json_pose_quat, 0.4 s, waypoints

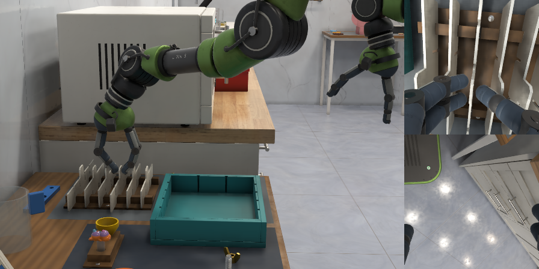R 196 -212 191, 34 3 -94, 94 8 34, 126, tips 0 -75 146, 12 74 147, -12 74 147. L 552 252 70, -6 -5 -100, 79 60 -8, 9, tips 0 13 145, 12 -12 147, -12 -12 147. Base. Camera -377 1083 470, 62 -74 -25, -77 -64 1
{"right": {"position": [0.196, -0.212, 0.191], "rotation": [0.115, 0.667, 0.725, 0.127], "gripper": 0.126, "thumb": [0.000, -0.075, 0.146], "index": [0.012, 0.074, 0.147], "middle": [-0.012, 0.074, 0.147]}, "left": {"position": [0.552, 0.252, 0.070], "rotation": [0.019, -0.443, -0.896, 0.035], "gripper": 0.009, "thumb": [0.000, 0.013, 0.145], "index": [0.012, -0.012, 0.147], "middle": [-0.012, -0.012, 0.147]}, "base": [0.000, 0.000, 0.000]}

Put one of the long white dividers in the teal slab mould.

{"left": {"position": [0.552, 0.251, 0.066], "rotation": [0.017, -0.443, -0.896, 0.034], "gripper": 0.007, "thumb": [0.000, 0.011, 0.145], "index": [0.012, -0.010, 0.146], "middle": [-0.012, -0.010, 0.146]}}
